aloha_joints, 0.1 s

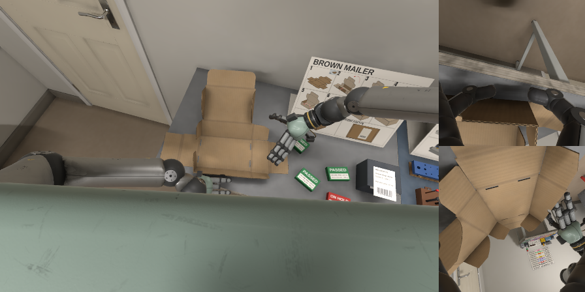R joints 78 49 -124 89 -21 31 -37, 466 -166 133, -11 71 -70, -98 5 20, 126, tips 0 -101 126, 23 102 129, 0 101 130, -23 103 129. L joints 31 35 -92 112 -39 -71 38, 305 77 29, 31 -2 -95, 3 100 -1, 39, tips 0 29 129, 23 -101 131, 0 -28 131, -23 -101 130. Torso joints 918. Base. Head 3 66. Camera 112 1 821, 41 2 -91, 5 -100 0
[0.546, 0.605, -1.607, 1.948, -0.678, -1.243, 0.663, 0.31, 0.000, 0.029, 0.129, 0.023, -0.101, 0.131, 0.000, -0.028, 0.131, -0.023, -0.101, 0.130, 1.358, 0.857, -2.169, 1.552, -0.364, 0.544, -0.645, 1.00, 0.000, -0.101, 0.126, 0.023, 0.102, 0.129, 0.000, 0.101, 0.130, -0.023, 0.103, 0.129, 0.918, 0.000, 0.000, 0.000, 0.054, 1.144]

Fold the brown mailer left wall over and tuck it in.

[0.533, 0.596, -1.592, 1.944, -0.689, -1.255, 0.671, 0.31, 0.000, 0.029, 0.129, 0.023, -0.103, 0.128, 0.000, -0.028, 0.131, -0.023, -0.103, 0.129, 1.288, 0.700, -2.136, 1.339, -0.380, 0.675, -0.588, 1.00, 0.000, -0.102, 0.125, 0.023, 0.103, 0.128, 0.000, 0.102, 0.129, -0.023, 0.102, 0.129, 0.918, 0.000, 0.000, 0.000, 0.052, 1.141]
